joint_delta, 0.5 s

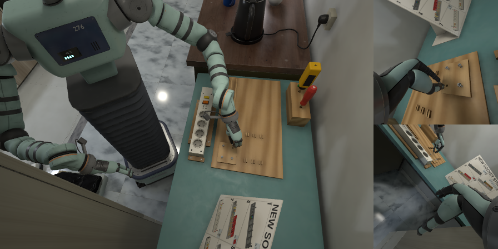R joints 34 29 -38 101 75 -82 12, 439 -50 109, 0 0 -100, 47 88 0, 81, tips 13 -10 103, 18 89 104, 3 90 105. L joints 14 52 -19 92 49 -60 47, 491 404 54, 6 1 -100, -99 -11 -6, 0, tips 13 -31 104, 13 -50 106, 5 -37 61. Torso joints 370. Base. Camera 769 163 819, -50 12 -86, 38 92 -9

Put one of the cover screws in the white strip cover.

R500500500499500500500500t500500500 L319590586719506464592500t500499500i500502499m500500500 B500500500
